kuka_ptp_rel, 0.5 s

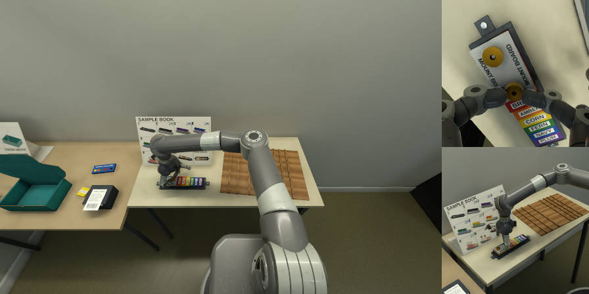R joints 1 92 80 87 118 -95 -35, 505 421 54, -1 1 -100, 86 -50 -2, 17, tips 0 -23 158, 30 101 174, 0 18 160, -30 102 173. Torso joints 881. Base. Camera 18 157 897, 65 0 -76, 1 -100 0

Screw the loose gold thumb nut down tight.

PTP_REL {A1 -1.49, A2 -7.92, A3 -8.04, A4 1.35, A5 3.16, A6 10.50, A7 51.42}
GRIP(2.2)
SET_index({index_x 0.0, index_y -4.4, index_z 1.9})
SET_ring({ring_x 0.0, ring_y -2.7, ring_z 0.8})
SET_torso({t1 -2.4})
